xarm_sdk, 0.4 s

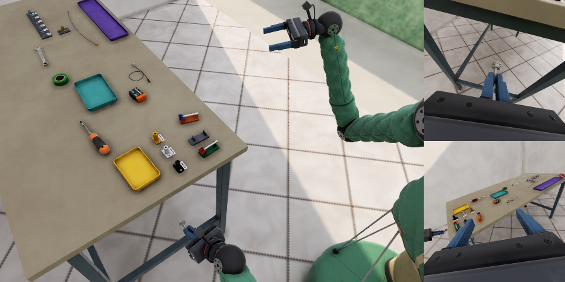R 484 -670 1039, 98 6 -20, 7 -100 5, 92. L 783 -115 692, 58 -64 -51, -77 -64 -6, 7. Camera 719 282 1646, -2 -63 -78, -100 3 0
right.set_servo_cartesian([484.2, -670.3, 1038.6, 167.0, -78.0, 16.5])
right.set_gripper_position(711)
left.set_servo_cartesian([783.4, -115.4, 692.1, -173.5, -59.3, -55.7])
left.set_gripper_position(53)

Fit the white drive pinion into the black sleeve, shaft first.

right.set_servo_cartesian([561.2, -598.0, 1036.9, 212.7, -66.3, -22.9])
right.set_gripper_position(618)
left.set_servo_cartesian([768.5, -126.3, 798.2, -164.4, -66.0, -71.8])
left.set_gripper_position(0)
